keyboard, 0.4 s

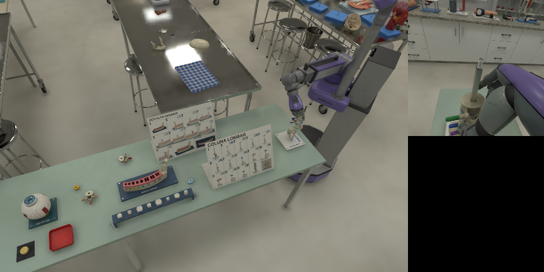R 638 1122 1144, 49 87 -1, -4 1 -100, 43, tips 15 5 122, 16 90 122, 7 36 86, -8 31 74, -18 32 66. Base. Camera 1390, 2 76 65, 100 -3 0

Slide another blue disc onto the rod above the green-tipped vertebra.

> a55 r31 w8 e5 x1 thumb 0 1 0 index 0 -3 0 ring 0 0 2 little 0 0 4
